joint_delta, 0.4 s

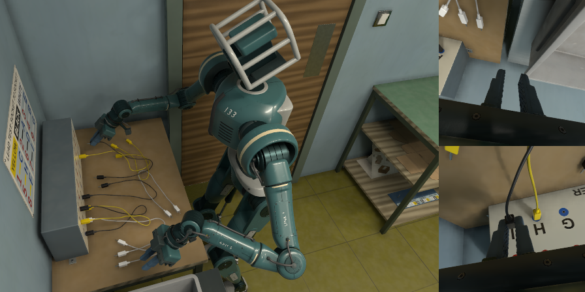R joints 17 35 -15 97 25 -64 19, 566 -329 89, 66 -1 -75, 1 100 -1, 12. L joints -2 52 -7 128 30 -71 36, 454 318 162, 68 0 -73, 0 100 0, 22. Torso joints 460. Base. Camera 482 843 1176, -28 -65 -70, -94 32 8

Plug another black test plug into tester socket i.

R530485487409514556460488 L500500500501499499500500 B500500500
